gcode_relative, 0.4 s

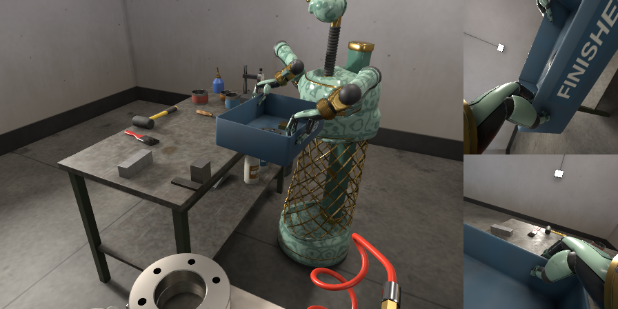R 406 65 948, 46 27 -85, 61 -79 8, 0, tips 14 32 104, 18 43 106, 7 44 105. L 423 415 947, 36 8 -93, -59 79 -16, 0, tips 13 -33 104, 18 -44 105, 4 -44 105. Camera 854 1156 1352, -26 -84 -48, -95 30 0

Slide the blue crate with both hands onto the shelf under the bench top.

T1 G91 G1 X-0.6 Y-0.6 Z-8.9
T1 M100 (middle) -0.2 -2.6 -2.2
T2 G91 G1 X-0.4 Y0.1 Z-8.7 A0.0 B0.0 C0.0 S0.6
